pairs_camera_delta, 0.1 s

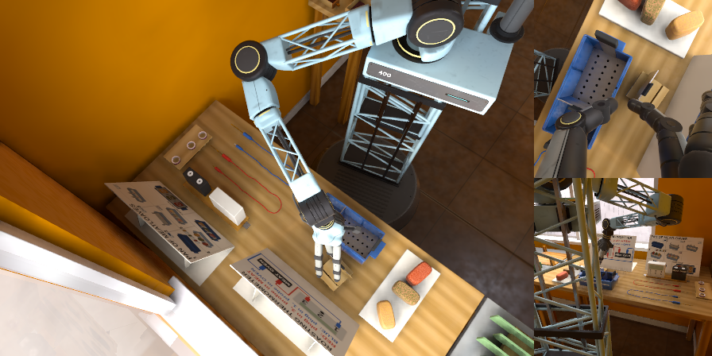R 240 214 1396, 36 47 81, -30 88 -37, 15, tips 0 -20 176, 30 124 157, 0 18 178, -30 124 157. Base. Camera 1526, -6 -39 -92

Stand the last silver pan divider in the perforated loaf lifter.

position x=-3 y=+22 z=-1 rotation rx=-1.3 ry=+11.1 rz=+9.5 grip=+1 thumb thumb_x=+0 thumb_y=+0 thumb_z=+0 index index_x=+0 index_y=-1 index_z=+0 middle middle_x=+0 middle_y=+0 middle_z=+0 ring ring_x=+0 ring_y=-1 ring_z=+1 | base forward=+0 left=+0 turn_left=+0.0
